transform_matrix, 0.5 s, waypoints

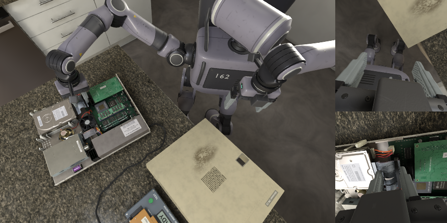R 319 -625 981, 11 -12 -99, -62 77 -16, 34. L 341 -21 1104, 0 0 -100, 0 -100 0, 94. Camera 620 -257 1598, -42 -2 -91, -9 100 3
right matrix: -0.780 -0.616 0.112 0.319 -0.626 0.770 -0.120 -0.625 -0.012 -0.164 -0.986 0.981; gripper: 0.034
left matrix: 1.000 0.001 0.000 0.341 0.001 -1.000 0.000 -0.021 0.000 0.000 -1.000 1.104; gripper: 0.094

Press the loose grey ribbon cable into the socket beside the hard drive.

right matrix: -0.780 -0.616 0.113 0.320 -0.626 0.771 -0.121 -0.625 -0.012 -0.165 -0.986 0.973; gripper: 0.026
left matrix: 1.000 0.001 0.000 0.341 0.001 -1.000 0.000 -0.020 0.000 0.000 -1.000 1.104
